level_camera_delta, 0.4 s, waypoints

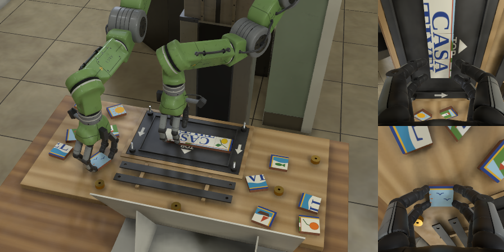R -247 972 955, 1 100 0, 63 -1 78, 44, tips 18 -29 146, 18 31 146, -18 31 146, -18 -30 146. L -36 954 1052, 0 100 0, -28 0 -96, 54, tips 18 35 146, 18 -35 146, -18 -35 146, -18 36 146. Base. Camera 1004, 0 66 75, 100 -1 0

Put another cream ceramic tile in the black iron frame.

R525457502500472501485t500510497i500485497m500485497r500514497 L551480453500531500502t500501500i500500500m500499500r500501500 B500500500
